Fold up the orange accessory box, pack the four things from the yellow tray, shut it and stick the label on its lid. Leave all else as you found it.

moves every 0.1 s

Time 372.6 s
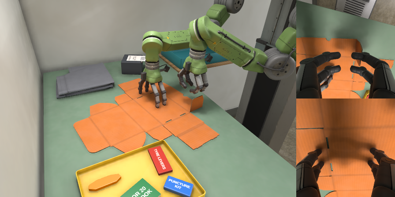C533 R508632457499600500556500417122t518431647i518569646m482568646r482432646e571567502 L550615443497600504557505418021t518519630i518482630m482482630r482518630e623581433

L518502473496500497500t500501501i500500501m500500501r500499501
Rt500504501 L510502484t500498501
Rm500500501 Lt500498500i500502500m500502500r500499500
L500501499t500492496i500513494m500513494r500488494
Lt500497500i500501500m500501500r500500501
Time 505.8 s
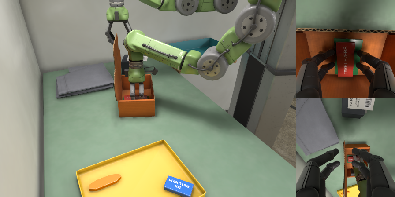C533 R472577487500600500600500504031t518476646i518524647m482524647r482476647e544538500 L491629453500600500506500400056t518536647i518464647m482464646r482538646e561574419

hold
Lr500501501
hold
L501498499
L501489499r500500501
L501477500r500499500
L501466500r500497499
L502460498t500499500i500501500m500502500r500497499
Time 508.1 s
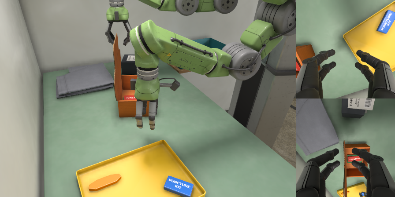C533 R472577487500600500600500504031t518476646i518524647m482524647r482476647e544538500 L505606381500600501487501401053t518534646i518466646m482466647r482534646e575566404

L519510447499508500500
L524510448499508500500
L528511450499508500500
L533511453499508500500
L535511456499508500500
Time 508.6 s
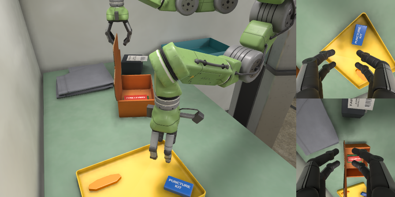C533 R472577487500600500600500504031t518476646i518524647m482524647r482476647e544538500 L517611355499600501473501404053t518534646i518466646m482466647r482534646e576566401

L535510461499507499500
L530508467498506499500
L518505480
L507501493499501500500
hold
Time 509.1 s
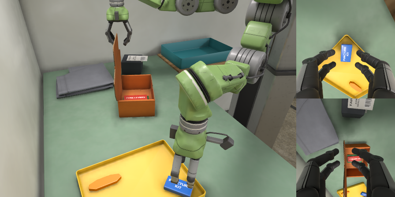C533 R472576487500600500600500504031t518476646i518524647m482524647r482476647e544538500 L529615341500600500465500406053t518534646i518466646m482466647r482534646e577567399

L501499501
L500501501t500501500i500499500m500498499r500502500
L493510502500502500500
L487520502500504500500
L488525502m500499500
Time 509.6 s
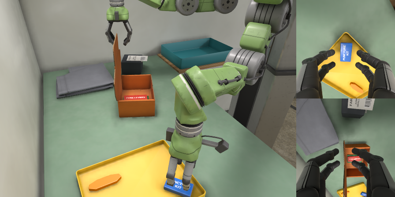C533 R472576487500600500600500504031t518476646i518524647m482524647r482476647e544538500 L526619341500600500462500407054t518535646i518465646m482465646r482535646e576568399

L492524502500502500500
L497520502
L500518501
L501515500
L501512501
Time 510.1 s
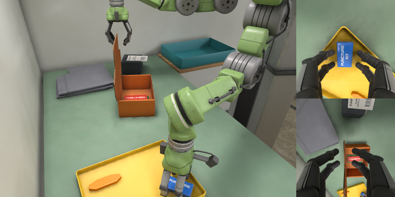C533 R472577487500600500600500504031t518476646i518524647m482524647r482476647e544538500 L524629342501600500461501408054t518535646i518465646m482464646r482536646e575571398

L501507501
hold
hold
Lt500498500i500502500m500503500r500498500
Lt500495500i500504500m500505500r500496500
hold
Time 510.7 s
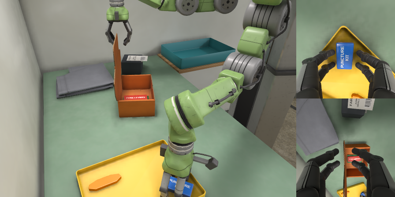C533 R472577487500600500600500505031t518476646i518524647m482524647r482476647e544538500 L524631342500600500461500408051t518533646i518466646m482465646r482535646e576571399

Lt500495500i500505500m500505500r500496500
Lt500495500m500504500r500496500
Lt500495500i500504500m500504500r500496500
Lt500495500i500504500m500504500r500496500
Lt500495500i500504500m500504500r500496500
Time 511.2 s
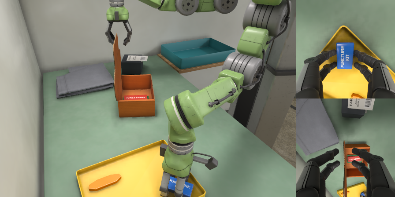C533 R472577487500600500600500504031t518476646i518524647m482524647r482476647e544538500 L524631342500600500461500408040t518526647i518470646m482470646r482530646e576571399

Lt500501500i500499500m500504500r500496500
Lt500501500m500499500r500496500
Lr500496500
Lt500499500i500501500m500501500r500500501
L502501501t500495499i500506499m500506499r500495499
Lt500492498i500512498m500512498r500490498
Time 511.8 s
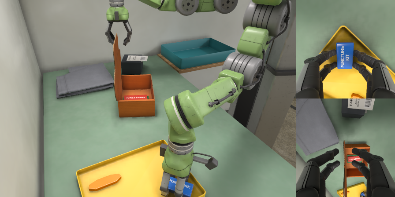C533 R472577487500600500600500504031t518476646i518524647m482524647r482476647e544538500 L524631342500600500461500408038t518525646i518471646m482471646r482526646e576571399

L502501501500500500500t500490497i500514497m500514497r500487496
hold
Li500512497
Lr500488497
hold
L501500500
L501494500
L502486500
L501476500
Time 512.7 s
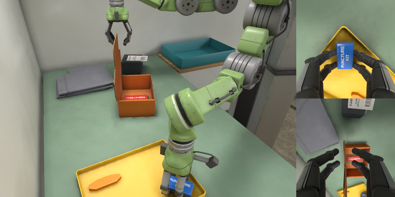C533 R472577487500600500600500504031t518476646i518524647m482524647r482476647e544538500 L524630342500600500461500408037t518525646i518471646m482472646r482525646e576571399

L501468502
L499458505
L496454512
L489463527500496500500
L483477542500492500500
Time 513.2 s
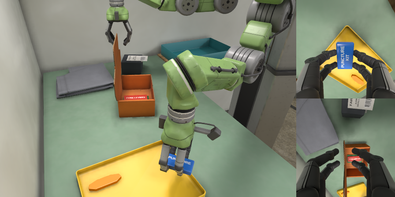C533 R472576487500600500600500504031t518476646i518524647m482524647r482476647e544538500 L522610347500600499463499407037t518525646i518471646m482472646r482525646e576565400

L479488550501490500500
L478493552501490500500
L478496553501491500500
L478497554501491500500
L480498554501491500500e497499505
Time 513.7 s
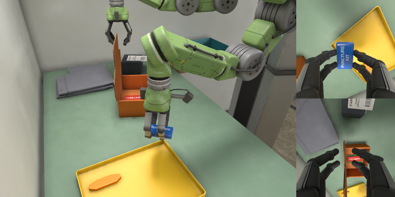C533 R472577487500600500600500504031t518476646i518524647m482524647r482476647e544538500 L510606373500600499479499402037t518525646i518471646m482472646r482525646e577566404

L481498554501491500500e495498504
L482498554501491500500e493498504
L483499556501492500500e491499504
L486499556501494501500e490501505
L488501557501496501500e490502506
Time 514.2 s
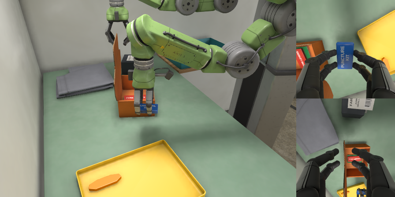C533 R472577487500600500600500504031t518476646i518524647m482524647r482476647e544538500 L501605402500600499493499400037t518525646i518471646m482472646r482525646e574565407

L490501557501496501500
L491501557501496500500
L492502557501496500500
L492503557501496500500
L493503557501496500500
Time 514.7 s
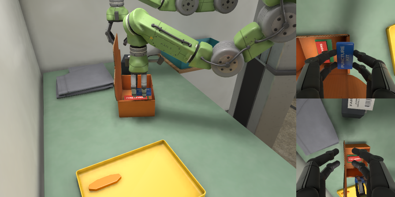C533 R472577487500600500600500504031t518476646i518524647m482524647r482476647e544538500 L495606431500600499501499400037t518525646i518471646m482472646r482525646e566567412

L493502555501497500500
L494502549501497501500
L496501539501497501500
L498500523
hold
